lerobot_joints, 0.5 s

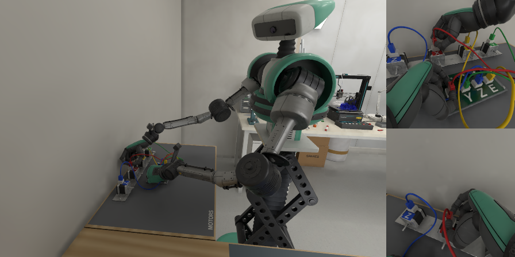R joints 45 1 -38 44 51 -33 21, 628 60 60, -2 62 -78, 100 6 2, 4, tips 20 33 106, 19 60 108, 7 45 63, -10 43 56, -22 42 51. L joints 28 38 -57 85 58 -19 38, 495 55 18, -1 -66 -75, -100 8 -6, 3, tips 20 -34 106, 18 -60 108, 7 -45 63, -10 -43 56, -22 -42 51. Torso joints 381. Base. Camera 269 892 562, 9 -94 -34, -99 -10 2
{"right_j1.pos": 45.0, "right_j2.pos": 0.5, "right_j3.pos": -38.3, "right_j4.pos": 44.2, "right_j5.pos": 50.7, "right_j6.pos": -33.5, "right_j7.pos": 20.7, "right_grip.pos": 4, "right_thumb_x.pos": 19.8, "right_thumb_y.pos": 33.2, "right_thumb_z.pos": 106.3, "right_index_x.pos": 18.9, "right_index_y.pos": 59.5, "right_index_z.pos": 107.8, "right_middle_x.pos": 6.5, "right_middle_y.pos": 45.0, "right_middle_z.pos": 62.6, "right_ring_x.pos": -10.0, "right_ring_y.pos": 42.9, "right_ring_z.pos": 56.0, "right_little_x.pos": -21.9, "right_little_y.pos": 42.0, "right_little_z.pos": 50.8, "left_j1.pos": 28.2, "left_j2.pos": 38.2, "left_j3.pos": -56.9, "left_j4.pos": 85.4, "left_j5.pos": 58.2, "left_j6.pos": -19.5, "left_j7.pos": 37.8, "left_grip.pos": 3, "left_thumb_x.pos": 19.9, "left_thumb_y.pos": -33.8, "left_thumb_z.pos": 106.3, "left_index_x.pos": 18.1, "left_index_y.pos": -59.5, "left_index_z.pos": 108.1, "left_middle_x.pos": 6.7, "left_middle_y.pos": -44.6, "left_middle_z.pos": 62.8, "left_ring_x.pos": -9.8, "left_ring_y.pos": -42.7, "left_ring_z.pos": 56.0, "left_little_x.pos": -21.8, "left_little_y.pos": -42.1, "left_little_z.pos": 50.7, "t1.pos": 381.5, "forward.pos": 0.0, "left.pos": 0.0, "turn_left.pos": 0.0}

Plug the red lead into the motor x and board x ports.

{"right_j1.pos": 44.4, "right_j2.pos": 0.8, "right_j3.pos": -38.5, "right_j4.pos": 45.3, "right_j5.pos": 49.7, "right_j6.pos": -34.1, "right_j7.pos": 21.8, "right_grip.pos": 0, "right_thumb_x.pos": 19.8, "right_thumb_y.pos": 40.4, "right_thumb_z.pos": 103.4, "right_index_x.pos": 19.9, "right_index_y.pos": 52.7, "right_index_z.pos": 104.9, "right_middle_x.pos": 6.5, "right_middle_y.pos": 45.0, "right_middle_z.pos": 62.6, "right_ring_x.pos": -10.1, "right_ring_y.pos": 42.9, "right_ring_z.pos": 55.9, "right_little_x.pos": -21.5, "right_little_y.pos": 42.1, "right_little_z.pos": 50.7, "left_j1.pos": 28.0, "left_j2.pos": 38.3, "left_j3.pos": -56.8, "left_j4.pos": 85.8, "left_j5.pos": 58.0, "left_j6.pos": -20.0, "left_j7.pos": 38.1, "left_grip.pos": 0, "left_thumb_x.pos": 19.7, "left_thumb_y.pos": -52.8, "left_thumb_z.pos": 95.3, "left_index_x.pos": 22.1, "left_index_y.pos": -41.5, "left_index_z.pos": 96.2, "left_middle_x.pos": 6.7, "left_middle_y.pos": -44.6, "left_middle_z.pos": 64.8, "left_ring_x.pos": -9.8, "left_ring_y.pos": -41.7, "left_ring_z.pos": 58.0, "left_little_x.pos": -21.8, "left_little_y.pos": -41.1, "left_little_z.pos": 51.7, "t1.pos": 381.2, "forward.pos": 0.1, "left.pos": 0.1, "turn_left.pos": 0.0}
